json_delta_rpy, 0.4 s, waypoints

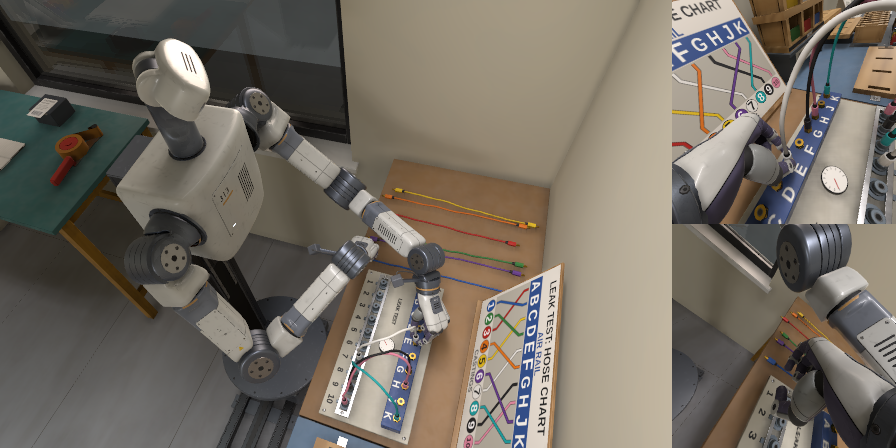R 384 68 114, -3 0 -100, 0 100 0, 13, tips 17 27 106, 17 67 108, 7 43 74, -10 40 66, -21 39 59. L 588 -87 71, -27 -30 -91, -74 67 0, 1, tips 16 -35 124, 16 -58 125, 7 -45 61, -10 -44 55, -22 -43 50. Base. Camera 602 -540 1203, -24 54 -81, 95 30 -8

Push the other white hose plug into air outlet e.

{"right": {"position": {"x": 0.5, "y": -0.3, "z": -0.3}, "thumb": {"thumb_x": 0.0, "thumb_y": -0.1, "thumb_z": 0.0}, "index": {"index_x": 0.0, "index_y": 1.0, "index_z": -0.1}, "middle": {"middle_x": -0.5, "middle_y": 0.2, "middle_z": -0.2}, "ring": {"ring_x": -0.1, "ring_y": -0.1, "ring_z": -0.2}, "little": {"little_x": 0.1, "little_y": -0.3, "little_z": -0.9}}, "left": {"position": {"x": -2.6, "y": 1.1, "z": -11.8}, "rotation": {"roll": 0.1, "pitch": 0.2, "yaw": 0.0}, "grip": 0.00, "thumb": {"thumb_x": 5.4, "thumb_y": -43.9, "thumb_z": -27.4}, "index": {"index_x": 10.4, "index_y": 43.8, "index_z": -30.9}, "middle": {"middle_x": 0.0, "middle_y": 0.0, "middle_z": 1.0}, "ring": {"ring_x": -0.2, "ring_y": 0.0, "ring_z": 0.6}, "little": {"little_x": 0.1, "little_y": 0.8, "little_z": 0.9}}}
